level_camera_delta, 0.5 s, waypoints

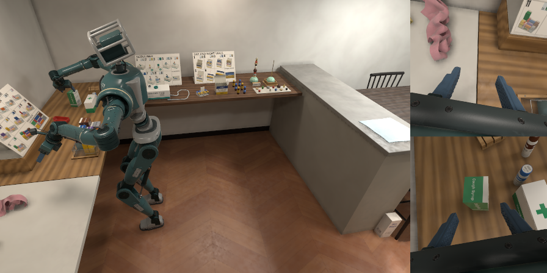R -1061 813 1747, -8 80 59, 99 -1 15, 79. L -799 783 932, -64 77 -1, -2 0 100, 66. Base. Camera 1776, 0 58 81, 100 -1 0

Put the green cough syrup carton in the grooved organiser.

R490501540501528500500 L500500500 B500500500
